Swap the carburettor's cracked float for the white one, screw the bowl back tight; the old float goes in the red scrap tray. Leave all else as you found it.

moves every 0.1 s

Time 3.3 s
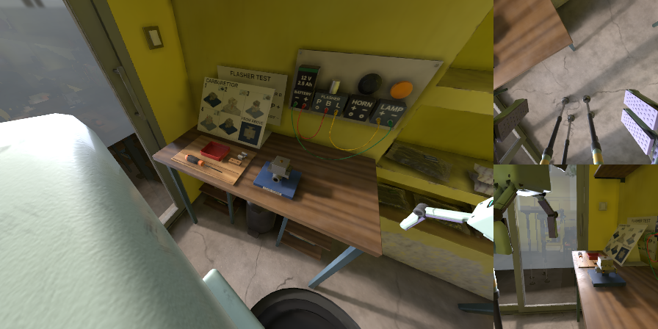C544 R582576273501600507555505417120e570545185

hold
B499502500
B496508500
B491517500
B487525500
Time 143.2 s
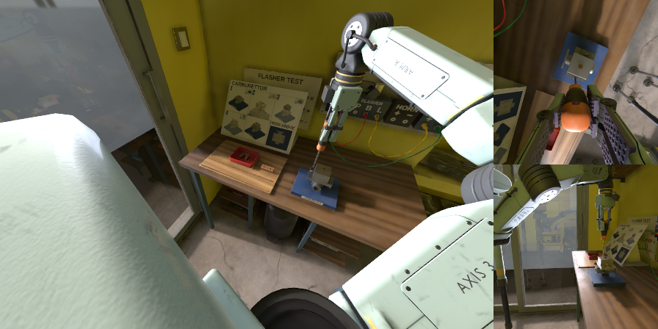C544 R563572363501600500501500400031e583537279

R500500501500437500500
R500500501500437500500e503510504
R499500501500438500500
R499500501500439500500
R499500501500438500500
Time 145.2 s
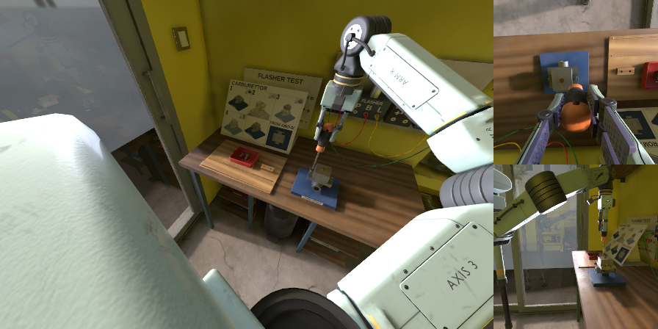C544 R562574362499600499414500551031e585546282

R500503500500540500500
R499503501500558500500e498491495
R500503502499563500500
R500503502500563500500
R500503501500564500500
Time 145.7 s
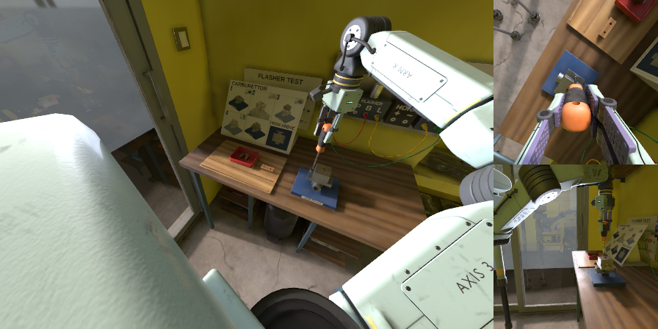C544 R562574363499600500500500600031e583538279

R501503501500563500500e499495497
R501503501500562501500
R501503501499564500500e501503501
R501503501499564500500
R501503501499562500500e501504501
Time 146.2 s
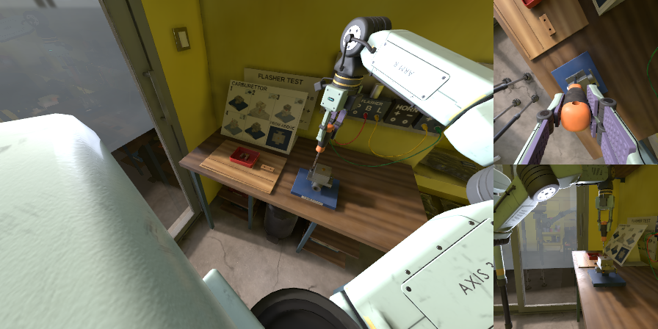C544 R563574363500600501590500544031e582536278

R501503500500563500500
R501503500500563500500e502504500
R501503500500564501500
R501503500500562501500e502504501
R501503500500562500500
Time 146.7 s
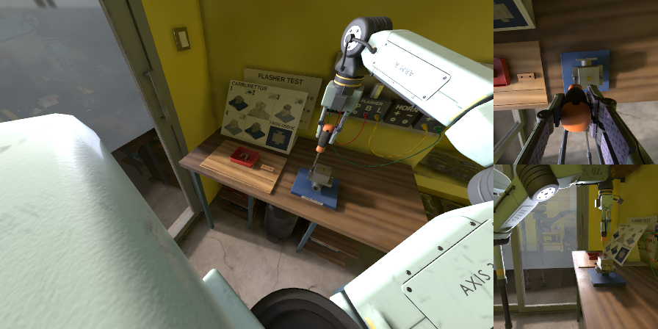C544 R563574363501600501579500438031e582536278

R500503500500563500500e501504502
R500503500500563501500
R500503499500564501500e502503500
R500503499500563501500e501501499
R500503499500564500500e502504501
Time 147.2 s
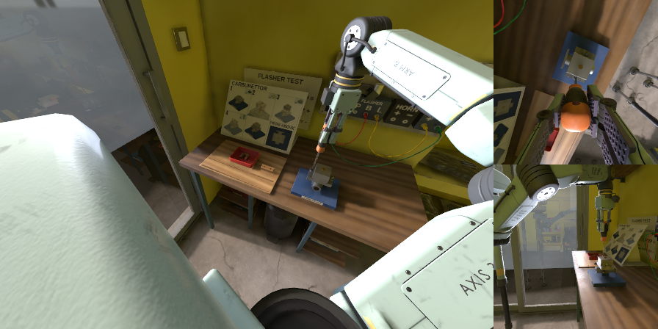C544 R563574363501600500478500402031e582536278

R500503500500558500500e501502501
R500499500500525500500
R500496501500494500500
R500495501500486500500
hold
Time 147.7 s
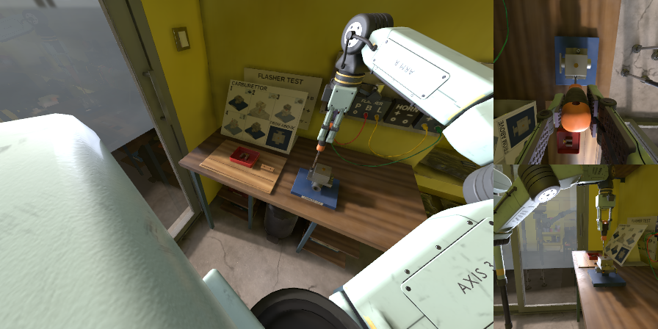C544 R563572363501600500457500410031e582537278

hold
R500500500500500500500
R500500500500496500500
R500500500500475500500
R500500500500452500500
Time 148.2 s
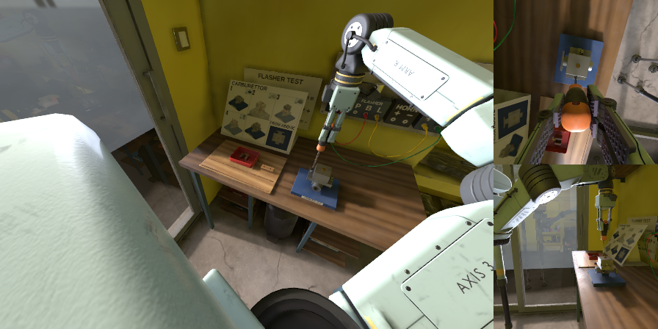C544 R563573363501600500481500402031e583538279

R500500501500441500500
R500500501500440500500
R500499501500439500500
R499500501500439500500
R499500501501439500500e501504502
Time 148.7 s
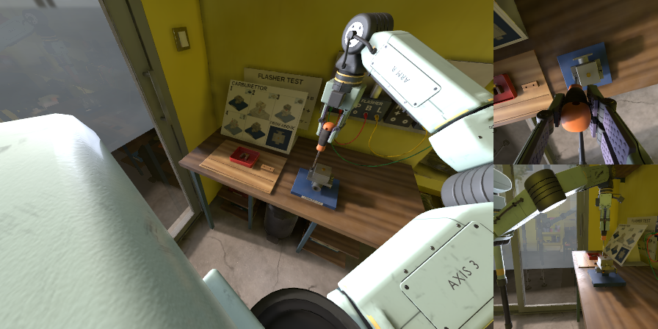C544 R563573363500600500579500438031e585545282

R499500501501438500500
R499499500500437499500e500501500
R499500500500439499500e499498500
R499500500500438500500
R499499499500439500500e500499499
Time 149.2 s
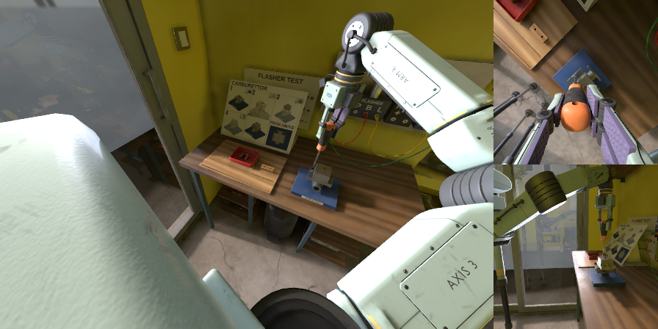C544 R563572363499600501589500545031e585545282

R499500499500438500500e500499499
R499500499500439500500e500500500
R499500499500438500500e500499500
R500500499500437500500
R500500499500438500500e499496498
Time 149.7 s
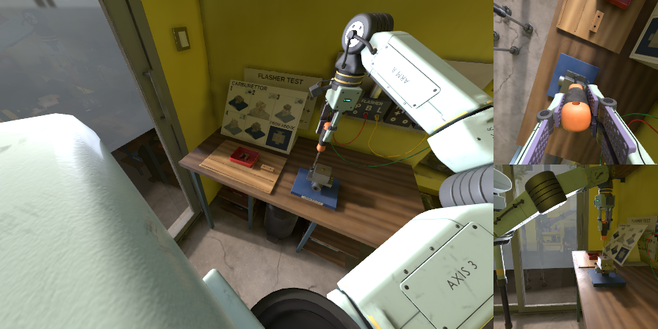C544 R562572363499600500499500600031e585546282

R500500499500438500500
R501499499500438500500e500500499
R500499499500442500500e500499498
R500500499500464500500
R500500500500485500500
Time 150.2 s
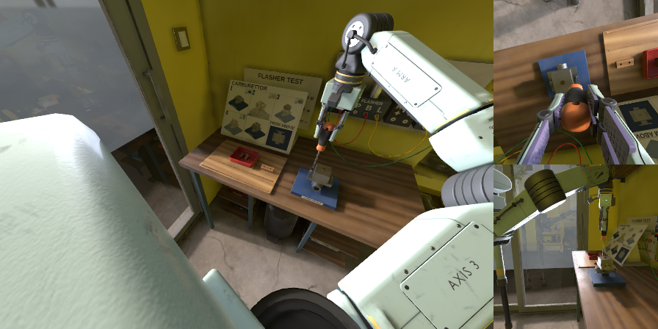C544 R562572362499600499422500563031e585545282

hold
hold
R500503500500487500500
R500507500501480500500
R500506500500505500500
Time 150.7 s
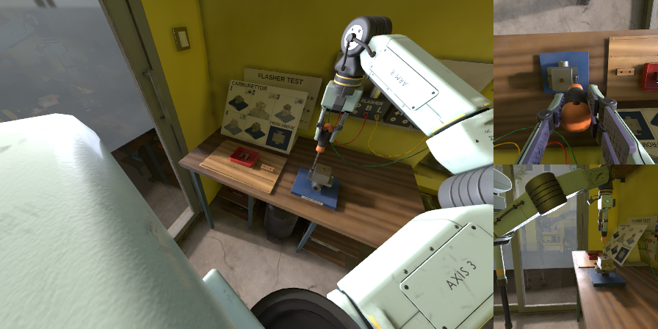C544 R562574362499600500413499549031e585546282

R500503501500539500500
R499504501500556500500
R499504501500560500500
R500504501500560500500e496484493
R501504502499561501500e495484493
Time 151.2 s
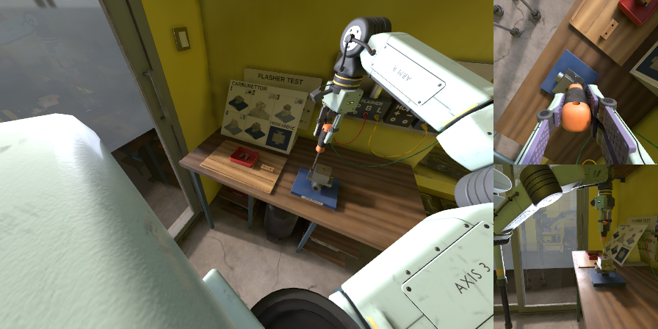C544 R562574363499600501495499600031e584541280

R501504502499560501500
R500504501500560500500e497492497
R500504501500561500500e499497497
R501504501500560500500e501502500
R502504501499561501500e501502500
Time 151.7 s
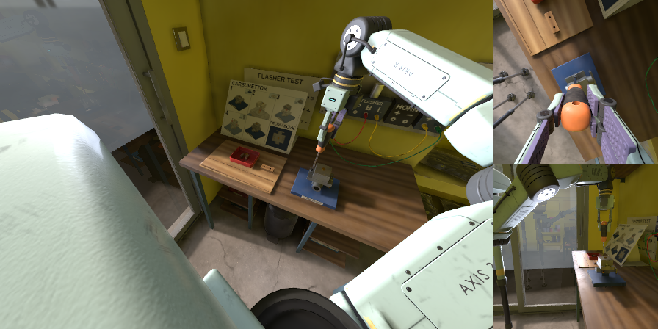C544 R563574363500600501585499553031e582536278

R501504500499560501500e502503501
R501504500500560500500e501502500
R501504500500560500500e500499499
R501504500499560501500e500501501
R501504500500559501500e500499499
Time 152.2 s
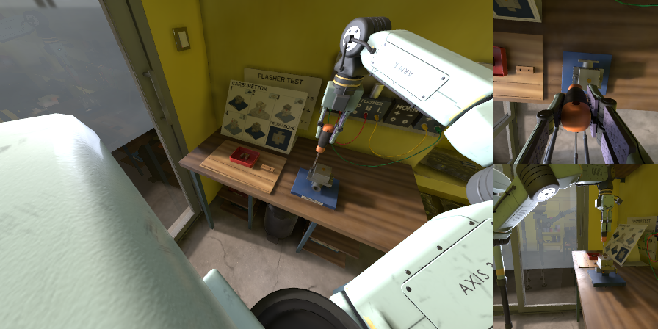C544 R563574363501600501588500452031e582536278

R500504500500548501500e502504501
R500504500500538501500e503505501
R500504500500526501500e502503500
R500504500500518501500
R500504501500511501500
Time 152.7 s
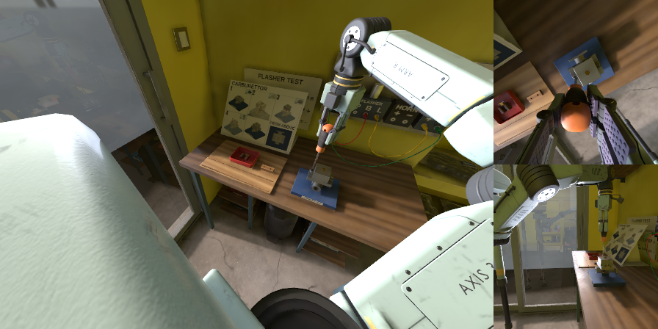C544 R563574363501600501552500415031e583537278

R500504501
hold
hold
R500504500500514500500
R500504500500528500500e501501499
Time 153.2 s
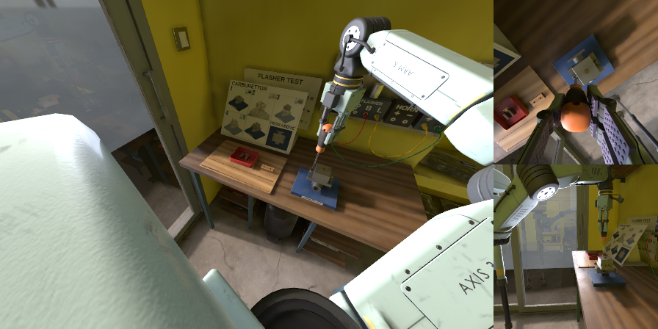C544 R563574363501600500540500408031e582536278

R501504500500535500500e503505500
R501504500500535501500e502503500
R501504500500534501500
R500504500500531500500e500500499
R500504500500525500500e503507502
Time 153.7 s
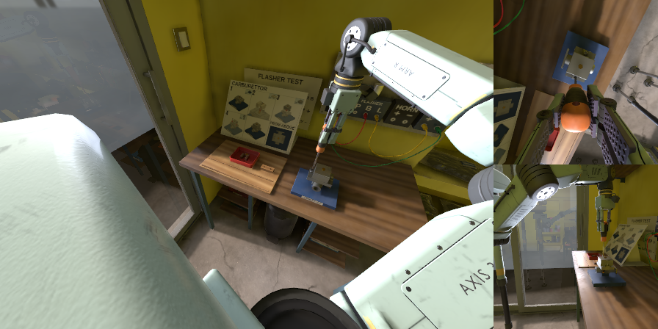C544 R563574363501600500485500401031e582536278

R501504501500519500500e503507502
R501504501500511500500
hold
hold
R501504500500501500500
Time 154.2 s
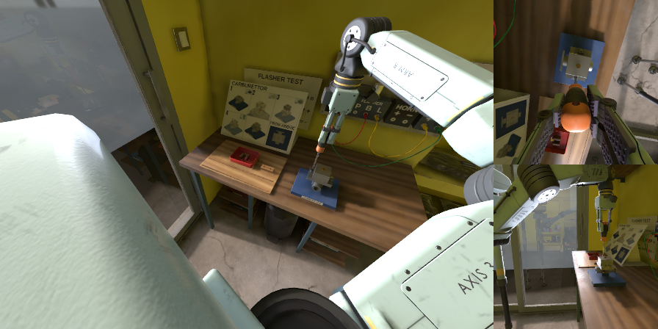C544 R563574363501600500472500404031e583537278

hold
hold
R500504501
hold
hold
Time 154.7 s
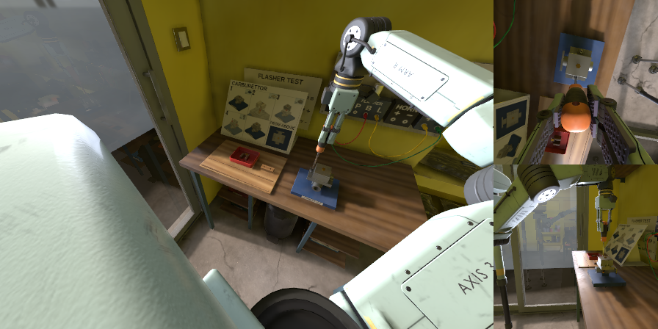C544 R563574363501600500472500404031e583537278

hold
hold
hold
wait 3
R500504500500519500500
R500504500500538500500
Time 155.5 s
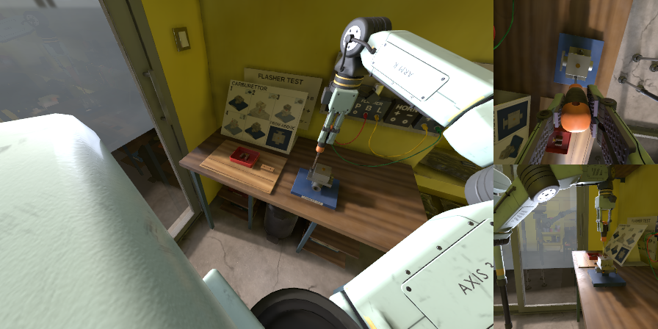C544 R563574363501600500463500407031e582536278

R500504500500541500500
R501504500499534500500
R501504500499526500500
R501504500499520500500
R501504500500512500500
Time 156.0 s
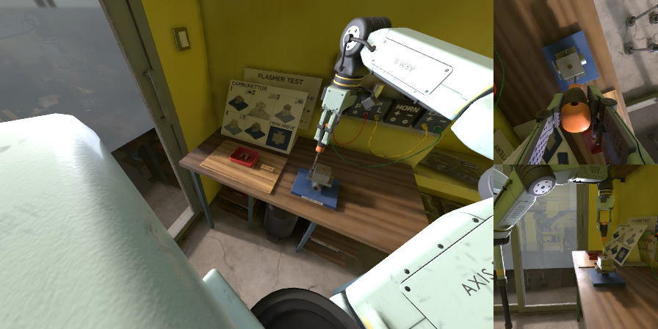C544 R563574363501600500422500437032e580532276

hold
hold
hold
hold
hold
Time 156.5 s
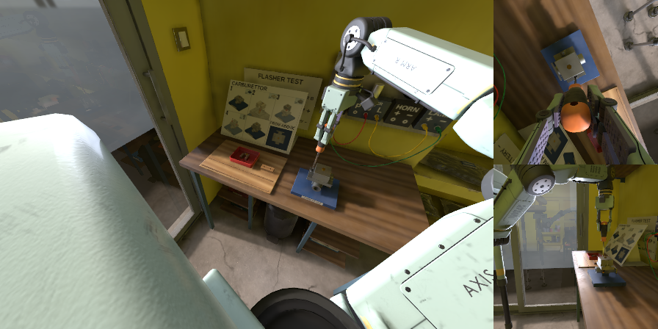C544 R563574363500600500419500441032e580531276

hold
hold
hold
hold
hold
hold
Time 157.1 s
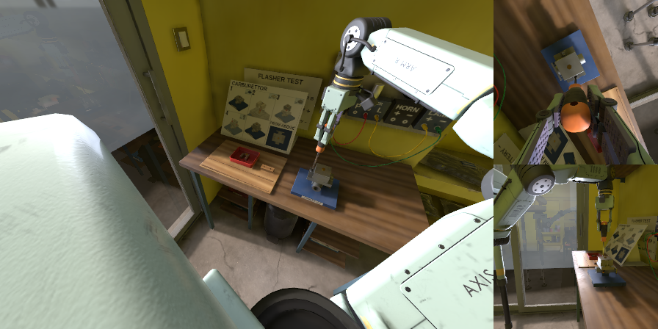C544 R563574363501600500419500441032e580531276

hold
hold
R501502500499494500500
R501500500499488500500
R500494501500489500500
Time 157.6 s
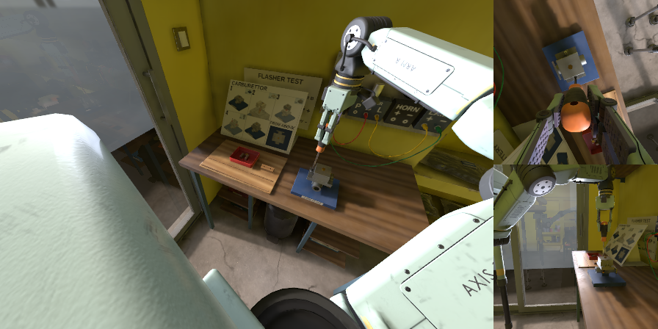C544 R563574362500600499425500434032e580532276

R498488500500494500500
R495487495e499498499
R492492489500495500500e506506496
R492497485500476500500e512515496
R493498484500456500500e513518496
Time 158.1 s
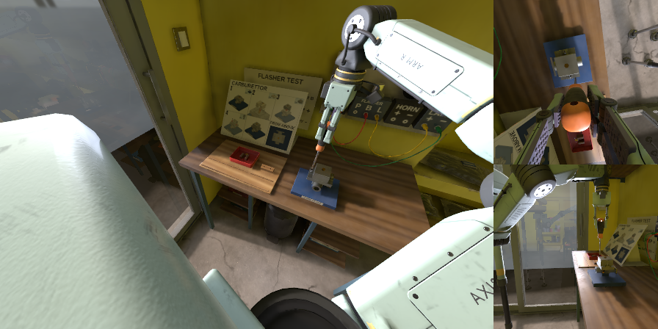C544 R560570358501600500445500416032e582534275

R496499485500445500500e512516495
R501500486500444500500e509511493
R508500487499443500500e510513493
R513500489499443500500e510517496
R515499491500443500500e509514494
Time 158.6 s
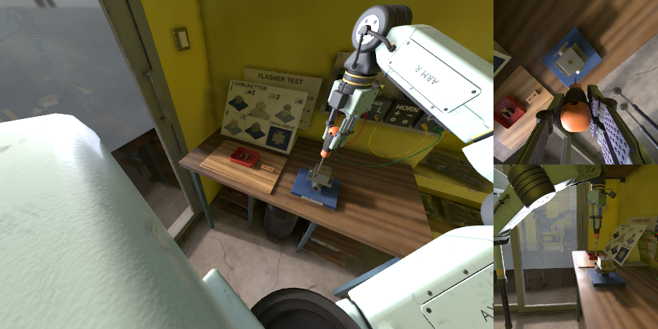C544 R563570351500600500544500410032e588542272

R516500491500443499500e505501487
R516499491500443499500e504500487
R517499492500442500500e503499487
R517500494500442500500e504504491
R517500497500443500500e502499492
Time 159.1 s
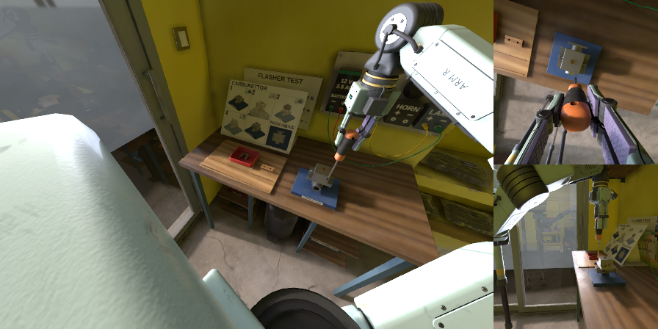C544 R572569347500600501600500492032e590543266

R515500501500443500500e502503499
R513500506500443499500e499498502
R511500511500441499500e497499509
R508499514500443500500e495498511
R507500514500442500500e496500512
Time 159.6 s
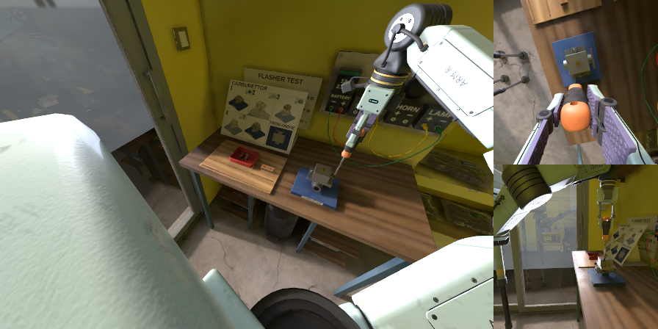C544 R578569352499600500558501581032e590543268

R507500512501446499500e498504512
R504500507501465499500e499504508
R501500502500487500500
hold
hold
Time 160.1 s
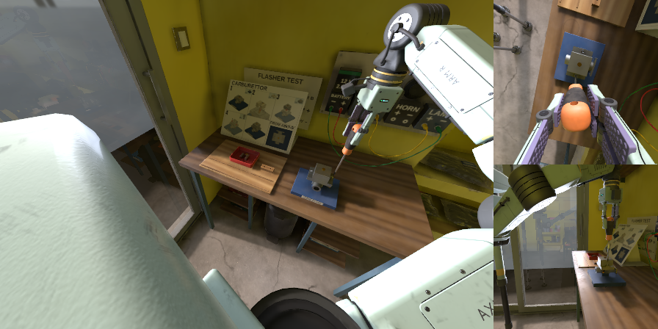C544 R579569354499600500520500598032e589544272

R499502501500503500500
R498505501500506500500
R498506501500507500500
R499506500500506500500
R500505500500504500500
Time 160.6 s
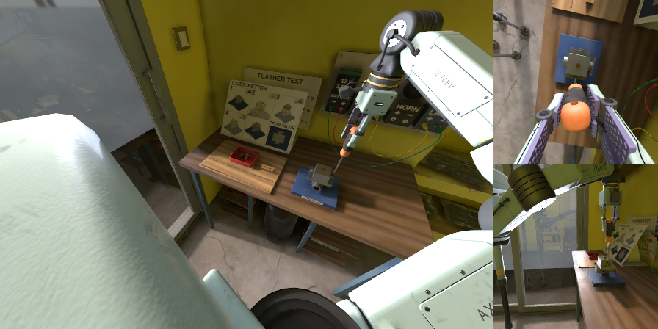C544 R579572354499600500529500596032e589545272

R500505500
R500505500
R500504500500504500500
R500503500500522500500
R500503501500543500500
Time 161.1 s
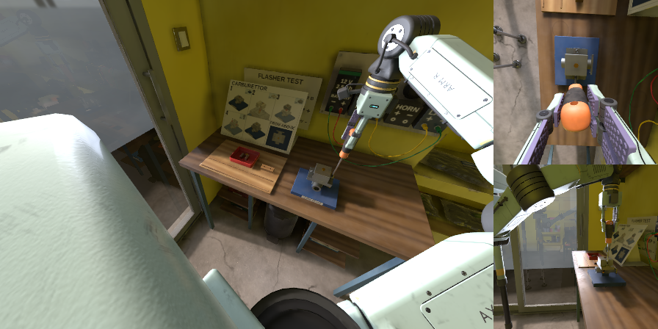C544 R579573355500600501549500587032e590545271

R501503501500553501500
R501503501500556501500
R501503500500557501500
R501503500499557500500
R501503500499558500500
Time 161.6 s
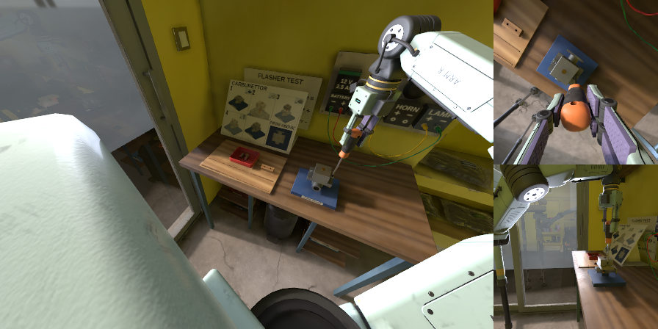C544 R579573355500600501600500506032e587538268

R501503500500556501500e497492498
R501503500500557501500e500498499
R501503500500557501500e500499500
R500503500500557500500e501502500
R500503499500557500500
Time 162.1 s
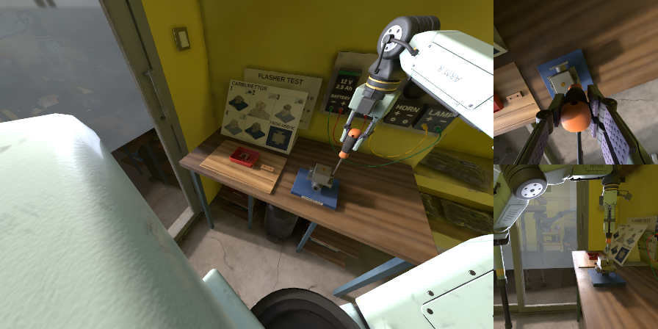C544 R579573355501600501557500418032e586536267

R500503499500557501500e502503500
R501503499500557501500
R500503500500557501500e501503501
R500503499500556500500e501502500
R500503499500557500500e500500499
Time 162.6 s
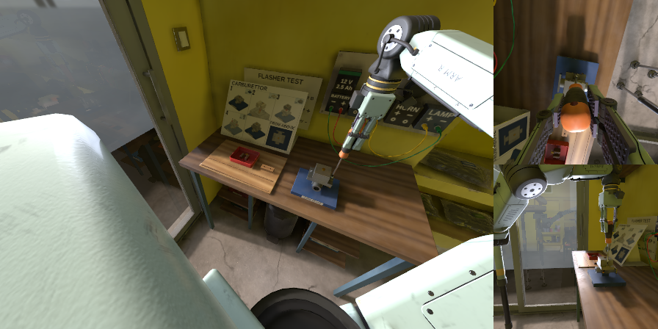C544 R579573354501600500460501408032e586536267

R501502499500551500500e502503501
R501499500499521500500
R500496500499488500500
R500496500500460500500
R500497501500445500500
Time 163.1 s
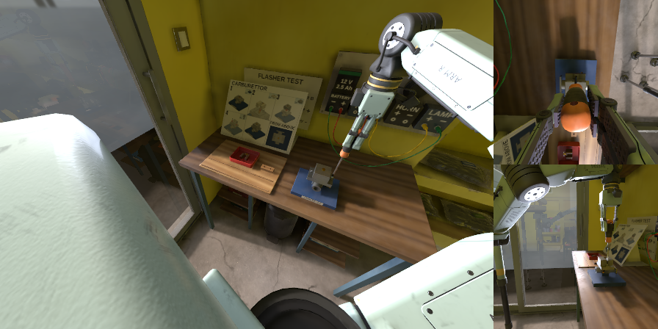C544 R580572354501600500465500406032e587538268

R500499502500439500500e503509504
R500500502500438500500
R500500500500439500500
R500500500500439500500
R499500501501438500500e503508503
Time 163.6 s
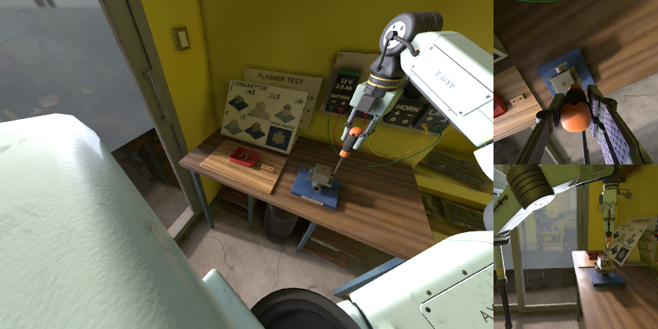C544 R579572355500600501569500428032e589544271

R499500501500438500500e501503500
R499500500500438499500
R499500500500438499500e499498499
R498500500500437500500
R499499500500439500500e500501501
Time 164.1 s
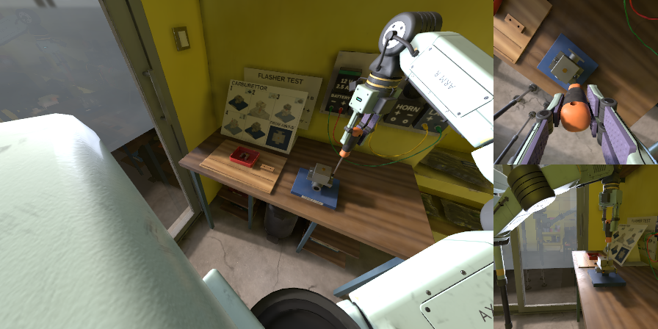C544 R579572355500600501595500531032e589545271

R499500500500438500500e500498499
R499500499500438500500
R499500499500438500500e500499499
R500500499500437500500e499499500
R500499499500438500500
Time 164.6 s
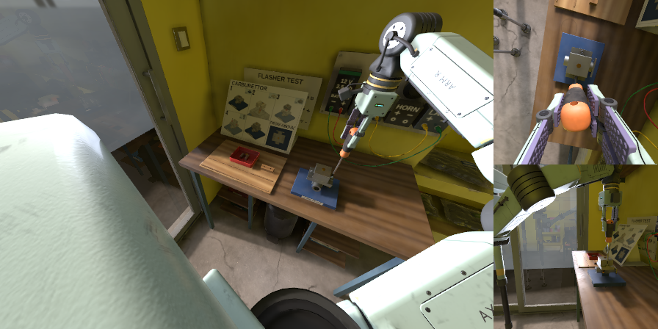C544 R579572354499600500513500599032e589544271

R500499499500439500500e501503502
R500500499500439499500e499495498
R500500499500442499500e499495498
R500500499500463500500
R500500500500485500500
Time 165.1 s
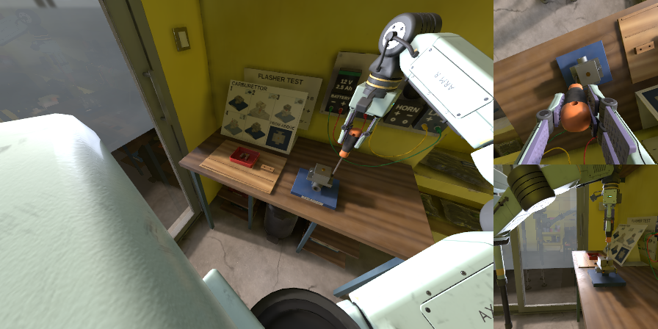C544 R579572354499600500432500573032e590545271

hold
hold
R501503500500488500500
R501506500500481500500e500498497
R500506500500506500500e496486493
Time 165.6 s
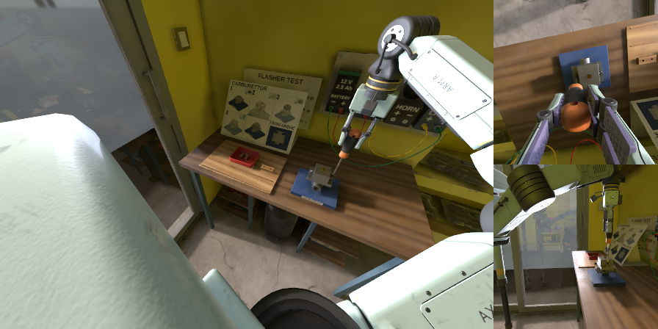C544 R579573354500600500422500562032e590545271

R499503501500540500500
R500503501500558501500e497491496
R500503502500563501500
R500503501500563501500
R500503501500563500500
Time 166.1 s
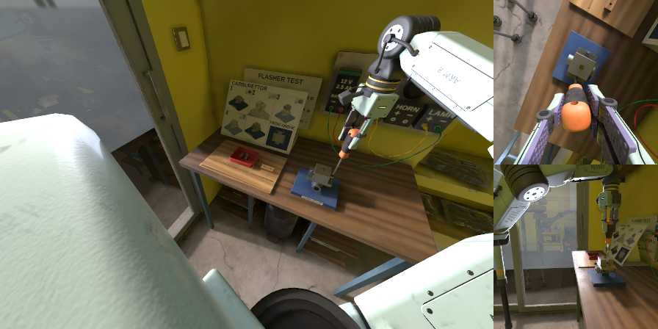C544 R579573355499600500513500599032e587538268

R501503501500563500500e497491496
R501503501500564500500e501501500
R501503501500564501500
R501503501500562501500e501503501
R501503500500564501500
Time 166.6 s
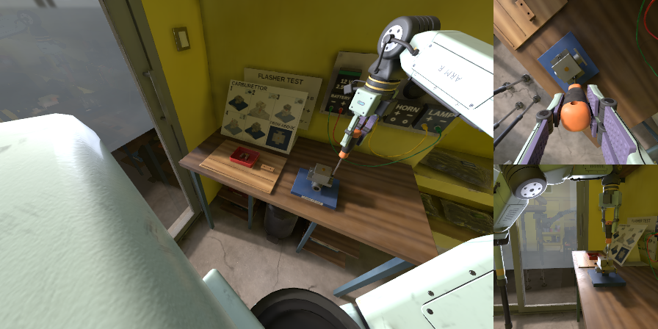C544 R579573355500600501595499531032e586536267

R501503500499564501500e502504501
R501503500500564501500e501502500
R501503500500563501500e502504501
R501503500500563501500e500500499
R501503500500563501500e502504500
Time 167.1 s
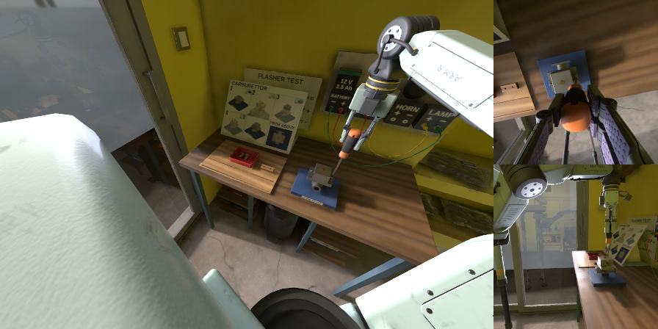C544 R580573355501600501569500428032e586536268

R500503499500563501500e501501499
R500503499500563501500e502504500
R500503499500562500500e501500499
R500503500500563500500e502503500
R500503499500564500500e500500499
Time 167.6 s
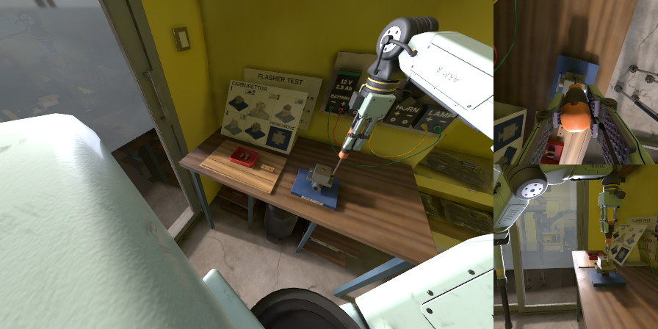C544 R579574354501600500466500406032e586536268

R501503499500558501500
R501500500500527501500
R501497500500490500500
R500496501500461499500
R500497501500446499500
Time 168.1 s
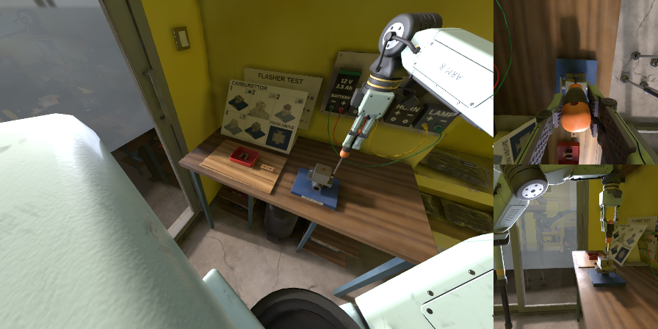C544 R580572354501600500466500406032e586536268

R500499501500440500500
R500500501500438500500
R500500501500437500500e504510504
R499500501500438500500
R499500501500439500500
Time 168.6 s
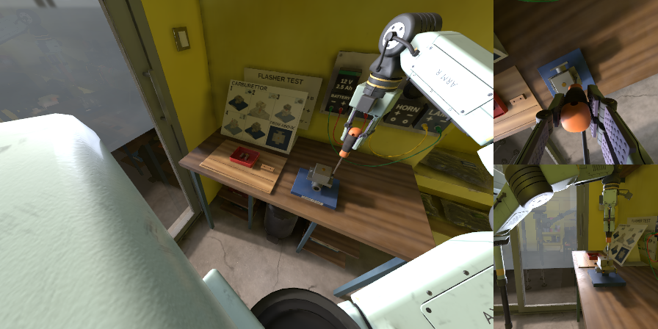C544 R579572355500600501570500428032e589542270

R499500501500438500500
R499500500500439500500e501502501
R499499500500437499500
R499499500500438499500e500500500
R499500500500438500500e499499499
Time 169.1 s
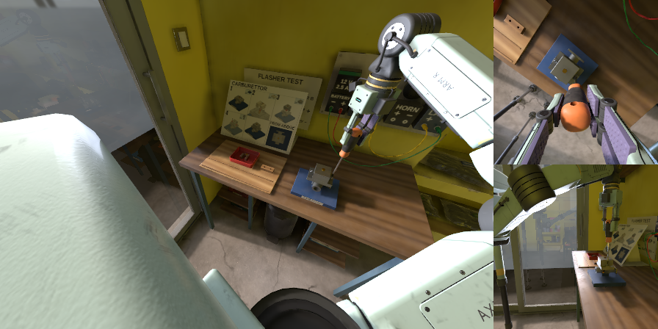C544 R579572355500600501595500531032e590545271

R499500499500437500500
R499500499500438500500e500499499
R499500499500438500500
R500500499500437500500e500500501
R500500499500437500500e499498499
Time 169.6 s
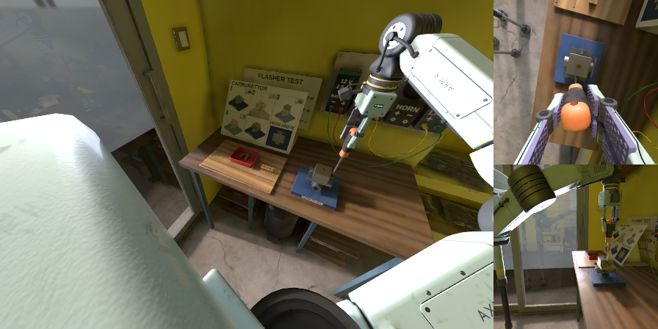C544 R579572354499600500513500599032e590546271

R500500499500438500500
R500499499500438500500e499496499
R500500499500439500500
R501503499500452499500
R500507500500468500500e500499497
